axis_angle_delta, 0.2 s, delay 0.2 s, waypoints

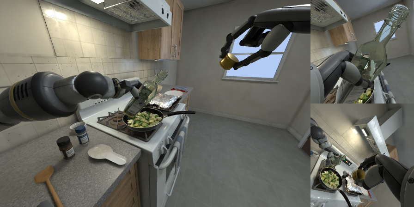R 533 9 447, 36 53 -77, 30 71 64, 24, tips 13 21 104, 21 57 105, 6 58 105, -9 36 47, -19 35 42. L 564 273 303, 56 -34 -76, -83 -29 -48, 58, tips 13 -3 106, 18 -76 107, 4 -71 107, -10 -74 102, -23 -75 92. Head 28 22. Camera 223 44 441, 82 43 -37, 47 -88 0

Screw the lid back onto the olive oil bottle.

right position: -0.1 0.0 0.1; rotation: 0.77 0.30 -0.55 0.8; gripper: 0.9; thumb: 0.5 3.2 -1.4; index: -0.4 -1.7 -0.6; middle: -0.1 -1.5 -0.6; ring: 0.1 -0.1 0.1; little: 0.1 -0.1 0.1
left position: 2.7 -11.3 -0.2; rotation: -0.40 -0.14 -0.91 11.7; gripper: 4.4; thumb: -0.2 -3.3 -0.3; index: 0.1 0.9 0.1; middle: 0.0 1.5 -0.3; ring: 0.0 0.1 0.0; little: 0.1 0.3 0.1
